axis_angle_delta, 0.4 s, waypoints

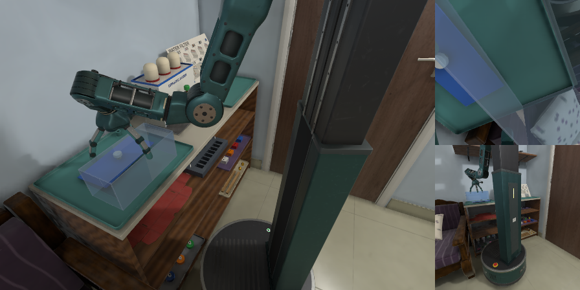R 463 -24 925, 0 0 -100, -13 99 0, 148, tips 0 -88 149, 85 49 143, -78 45 147. Base. Camera 127 516 1362, 6 -79 -61, -100 -6 -2

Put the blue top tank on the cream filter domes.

position: 0.0 -5.8 6.9; rotation: -1.00 -0.05 0.01 4.5; thumb: 0.2 0.8 0.2; index: -1.5 -1.2 0.8; middle: 0.4 0.0 0.1
base: 0.0 0.0 0.0
